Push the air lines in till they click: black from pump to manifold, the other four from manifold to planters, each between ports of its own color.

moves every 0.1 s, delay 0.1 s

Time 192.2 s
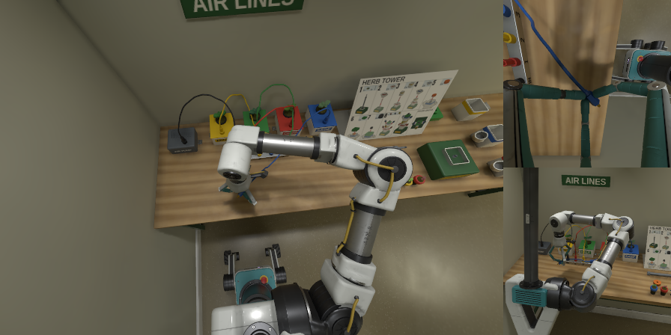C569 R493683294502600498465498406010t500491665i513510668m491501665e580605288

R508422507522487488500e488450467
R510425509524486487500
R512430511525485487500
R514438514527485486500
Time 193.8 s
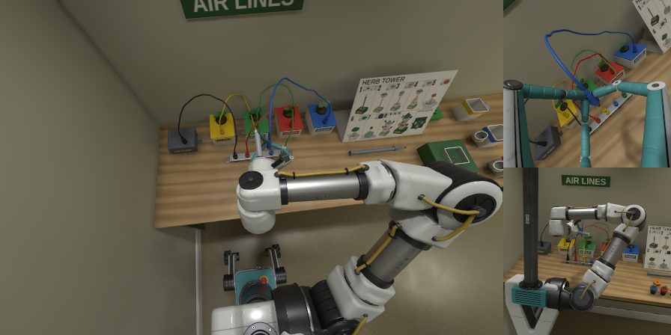C569 R517641331515544589537581454009t500491665i513510668m492500664e592586269

R514570535e505537527
R511570532e502537527
R510567529e499538526
R507559525e499533522
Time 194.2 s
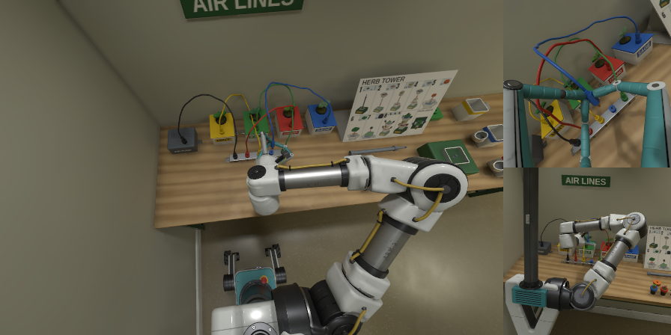C569 R522661342515543589537581455009t500491665i513510668m492500664e594598278

R506550520
R504542516
R503536514
R502530512
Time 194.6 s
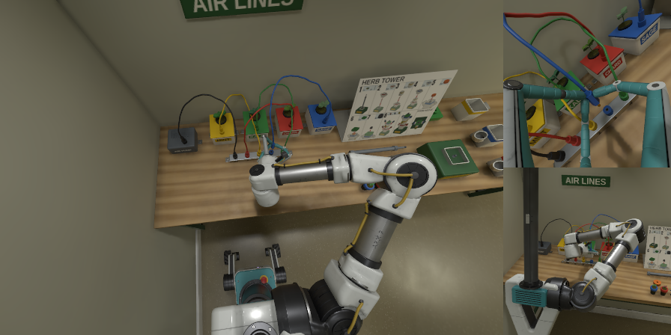C569 R525683351515543589537581455009t500491665i513510668m492500664e592608285

R501524509e497515508
R501519507
R500513505
R500509503
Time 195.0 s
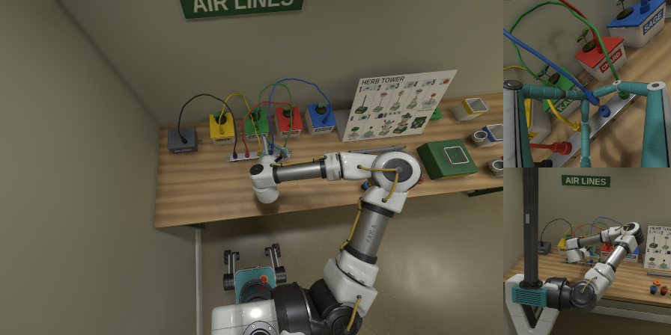C569 R526692356515543589537581455009t500491665i513510668m492500664e591614289

R500504501
hold
hold
hold
